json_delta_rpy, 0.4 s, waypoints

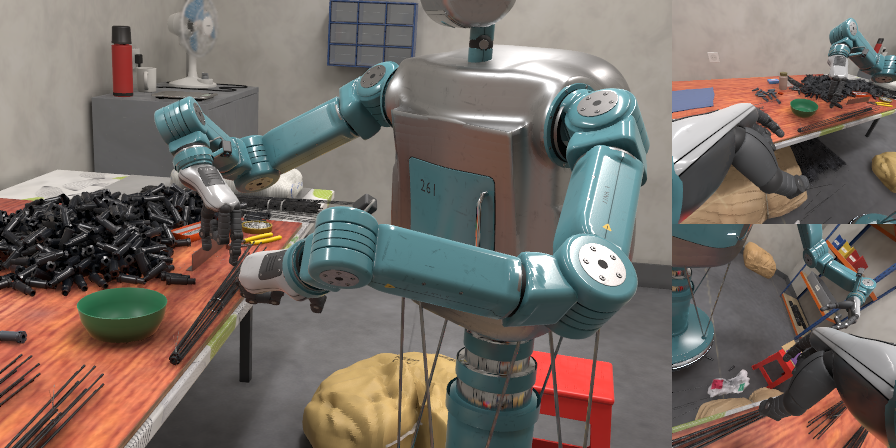R 469 -193 171, 0 0 -100, -3 100 0, 47, tips 15 4 124, 15 89 125, 7 43 74. L 531 102 193, -52 -48 -71, -65 76 -3, 47, tips 16 -4 123, 15 -89 124, 6 -43 74. Camera 1037 902 553, -57 -78 -26, -81 58 4

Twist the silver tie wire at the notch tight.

{"done": true}
